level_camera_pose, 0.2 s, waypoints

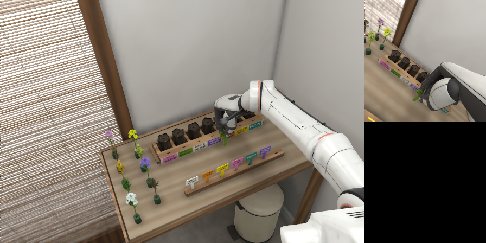R 102 771 755, -1 100 3, -45 -3 89, 0, tips 22 56 176, 33 76 177, 10 73 178, -14 61 79, -31 60 72. Base. Camera 918, -5 68 73, 100 8 0
R526693439499600503455497589000t500500500i500500500m500500500r500500500l500500500 B500500500

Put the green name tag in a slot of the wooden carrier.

R512692440498600505453495588000t501510497i499496498m499494497l501500500
